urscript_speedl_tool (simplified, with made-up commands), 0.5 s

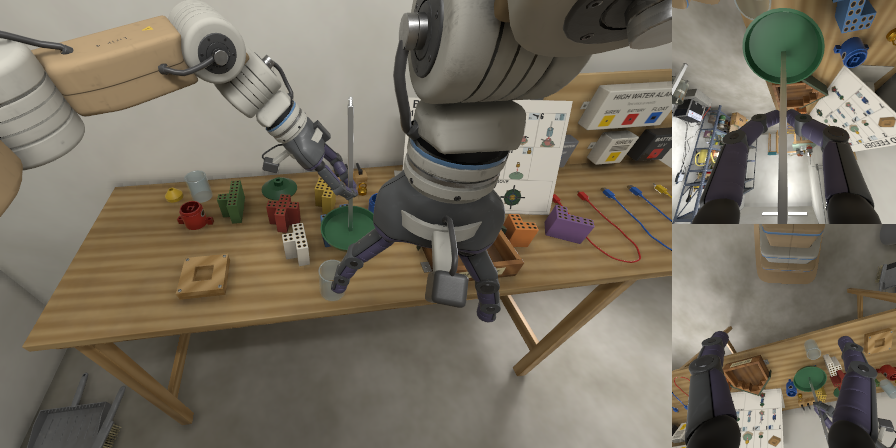R 76 276 173, 0 100 0, -98 0 22, 126, tips 0 -74 146, 0 74 147. L 26 352 443, 61 79 5, -7 -1 100, 1, tips 0 9 145, 0 -9 146. Base. Head 13 45. Camera 615, 0 71 71, 100 0 0

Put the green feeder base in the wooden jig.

right: speedl(in_tool([0.000, 0.001, 0.000, 0.00, 0.00, 0.00]), a=5)
right: rq_move(0)
right: set_thumb([0.000, 0.000, 0.000])
right: set_index([0.000, 0.000, 0.000])
left: speedl(in_tool([0.196, 0.003, -0.172, -0.04, 0.01, -0.04]), a=5)
left: rq_move(255)
left: set_thumb([0.000, 0.000, 0.000])
left: set_index([0.000, 0.000, 0.000])
set_base([0.000, 0.000, 0.000])
set_head([0.00, 0.00])
